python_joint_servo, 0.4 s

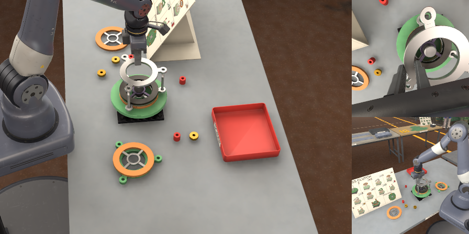R joints -12 28 102 0 49 29, 436 78 966, 1 0 -100, -30 -95 0, 20. Torso joints 541. Base. Camera -95 -1137 2277, 31 56 -77, 90 -44 5
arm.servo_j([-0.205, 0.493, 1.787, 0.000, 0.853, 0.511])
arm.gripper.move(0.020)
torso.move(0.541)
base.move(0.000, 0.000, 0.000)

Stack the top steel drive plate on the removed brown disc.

arm.servo_j([-0.170, 0.428, 1.805, -0.007, 0.904, 0.481])
arm.gripper.move(0.000)
